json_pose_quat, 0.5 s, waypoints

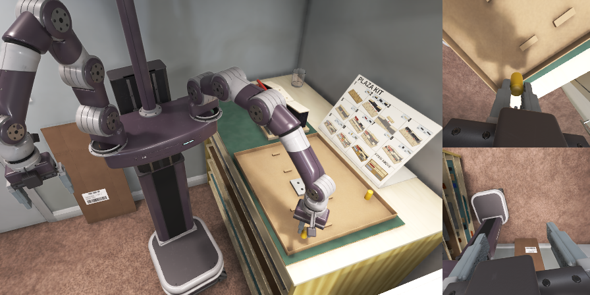R 250 -371 351, 0 0 -100, 0 -100 0, 94. L 575 297 103, 0 0 -100, 84 54 0, 20. Base. Camera 880 -171 919, -66 34 -66, 48 88 -2
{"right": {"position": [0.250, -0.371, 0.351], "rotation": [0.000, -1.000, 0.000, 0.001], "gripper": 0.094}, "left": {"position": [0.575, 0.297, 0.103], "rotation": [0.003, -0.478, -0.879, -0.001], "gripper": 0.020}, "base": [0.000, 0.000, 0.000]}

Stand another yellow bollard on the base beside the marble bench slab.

{"right": {"position": [0.246, -0.371, 0.351], "rotation": [0.000, -1.000, 0.000, -0.001]}, "left": {"position": [0.572, 0.297, 0.105], "rotation": [0.002, -0.478, -0.879, -0.002], "gripper": 0.000}, "base": [-0.016, -0.001, -0.004]}
